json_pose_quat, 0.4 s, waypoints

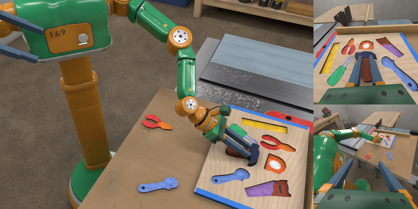R 269 -85 381, 9 82 -56, 94 -26 -24, 80. L 526 415 60, 52 67 -53, 79 -61 0, 20. Camera 921 -17 768, -66 25 -71, 34 94 0
{"right": {"position": [0.269, -0.085, 0.381], "rotation": [0.359, -0.736, -0.489, -0.299], "gripper": 0.080}, "left": {"position": [0.526, 0.415, 0.060], "rotation": [0.214, -0.785, -0.386, -0.435], "gripper": 0.020}}

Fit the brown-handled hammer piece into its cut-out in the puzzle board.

{"left": {"position": [0.527, 0.413, 0.048], "rotation": [0.214, -0.785, -0.385, -0.436], "gripper": 0.001}}
